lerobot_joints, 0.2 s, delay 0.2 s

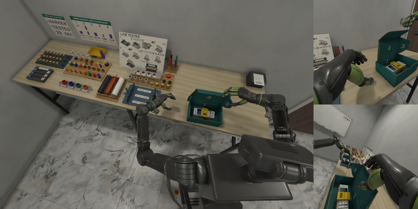R joints 44 39 -15 126 85 -66 5, 414 -75 1071, 19 60 -78, 46 65 60, 61, tips 15 9 125, 21 84 126, 4 85 125, -12 85 121, -27 87 109. L joints 19 39 10 104 95 -76 -6, 468 244 953, 2 -72 -70, -83 38 -41, 61, tips 15 -9 125, 21 -85 125, 4 -85 125, -13 -86 121, -27 -87 109. Torso joints 343. Base. Camera -6 339 1783, 49 1 -87, -2 -100 -2
{"right_j1.pos": 43.7, "right_j2.pos": 39.2, "right_j3.pos": -14.8, "right_j4.pos": 126.5, "right_j5.pos": 85.0, "right_j6.pos": -66.2, "right_j7.pos": 5.0, "right_grip.pos": 64, "right_thumb_x.pos": 15.1, "right_thumb_y.pos": 8.6, "right_thumb_z.pos": 124.6, "right_index_x.pos": 21.1, "right_index_y.pos": 84.5, "right_index_z.pos": 125.6, "right_middle_x.pos": 4.4, "right_middle_y.pos": 84.9, "right_middle_z.pos": 125.2, "right_ring_x.pos": -12.4, "right_ring_y.pos": 85.3, "right_ring_z.pos": 121.4, "right_little_x.pos": -27.4, "right_little_y.pos": 87.2, "right_little_z.pos": 109.3, "left_j1.pos": 19.3, "left_j2.pos": 39.1, "left_j3.pos": 10.3, "left_j4.pos": 103.6, "left_j5.pos": 95.5, "left_j6.pos": -75.8, "left_j7.pos": -5.6, "left_grip.pos": 63, "left_thumb_x.pos": 14.8, "left_thumb_y.pos": -9.2, "left_thumb_z.pos": 124.6, "left_index_x.pos": 20.8, "left_index_y.pos": -84.7, "left_index_z.pos": 125.5, "left_middle_x.pos": 3.6, "left_middle_y.pos": -84.9, "left_middle_z.pos": 125.5, "left_ring_x.pos": -12.6, "left_ring_y.pos": -85.8, "left_ring_z.pos": 121.5, "left_little_x.pos": -27.3, "left_little_y.pos": -87.1, "left_little_z.pos": 108.9, "t1.pos": 342.6, "forward.pos": 0.0, "left.pos": 0.0, "turn_left.pos": 0.0}

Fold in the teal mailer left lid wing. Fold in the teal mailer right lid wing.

{"right_j1.pos": 26.3, "right_j2.pos": 38.4, "right_j3.pos": -1.3, "right_j4.pos": 118.5, "right_j5.pos": 97.2, "right_j6.pos": -57.5, "right_j7.pos": -7.5, "right_grip.pos": 64, "right_thumb_x.pos": 15.3, "right_thumb_y.pos": 8.8, "right_thumb_z.pos": 125.0, "right_index_x.pos": 21.1, "right_index_y.pos": 84.7, "right_index_z.pos": 125.6, "right_middle_x.pos": 4.4, "right_middle_y.pos": 85.1, "right_middle_z.pos": 125.2, "right_ring_x.pos": -12.4, "right_ring_y.pos": 85.5, "right_ring_z.pos": 121.5, "right_little_x.pos": -27.3, "right_little_y.pos": 86.6, "right_little_z.pos": 109.3, "left_j1.pos": 30.7, "left_j2.pos": 29.7, "left_j3.pos": 4.3, "left_j4.pos": 90.0, "left_j5.pos": 104.1, "left_j6.pos": -78.7, "left_j7.pos": -16.2, "left_grip.pos": 63, "left_thumb_x.pos": 14.9, "left_thumb_y.pos": -9.0, "left_thumb_z.pos": 124.6, "left_index_x.pos": 20.7, "left_index_y.pos": -84.4, "left_index_z.pos": 125.5, "left_middle_x.pos": 3.6, "left_middle_y.pos": -84.7, "left_middle_z.pos": 125.5, "left_ring_x.pos": -12.6, "left_ring_y.pos": -85.9, "left_ring_z.pos": 121.4, "left_little_x.pos": -27.4, "left_little_y.pos": -87.1, "left_little_z.pos": 108.9, "t1.pos": 342.6, "forward.pos": 0.0, "left.pos": 0.0, "turn_left.pos": 0.0}
